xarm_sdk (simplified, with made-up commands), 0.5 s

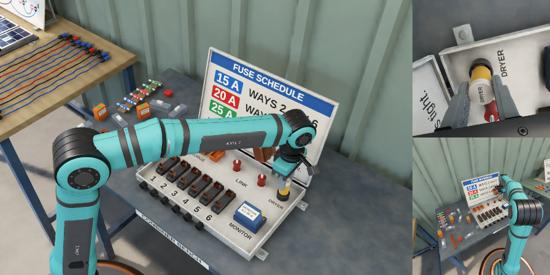R 484 -540 70, 0 0 -100, -94 35 0, 29. Camera -330 -598 1032, 67 26 -70, 35 -94 -1
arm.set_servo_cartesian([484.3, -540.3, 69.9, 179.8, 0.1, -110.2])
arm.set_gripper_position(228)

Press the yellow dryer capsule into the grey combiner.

arm.set_servo_cartesian([484.0, -541.3, 43.9, 179.8, 0.1, -110.2])
arm.set_gripper_position(2)
